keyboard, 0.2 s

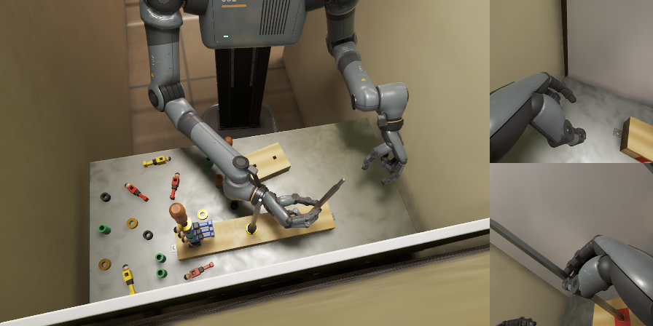R 216 763 215, 99 -3 15, 15 -5 -99, 4, tips 17 36 124, 24 57 125, 6 56 124, -14 43 56. L 421 798 334, -39 82 -42, -83 -11 54, 32, tips 17 -13 123, 27 -80 125, 6 -44 75, -13 -40 66. Camera 949, 4 91 41, 100 -4 0

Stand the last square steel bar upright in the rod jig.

R> f16 q1 x4 L> x1
